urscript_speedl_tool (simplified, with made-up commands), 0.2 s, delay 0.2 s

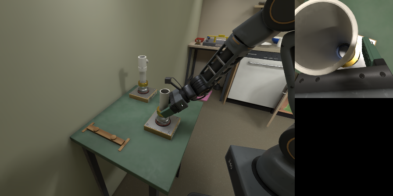R 70 402 521, -78 63 1, 1 0 100, 70. Camera 513, -1 55 84, 100 1 0

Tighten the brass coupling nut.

speedl(in_tool([0.002, 0.006, -0.001, 1.61, 0.02, -1.33]), a=5)
rq_move(64)
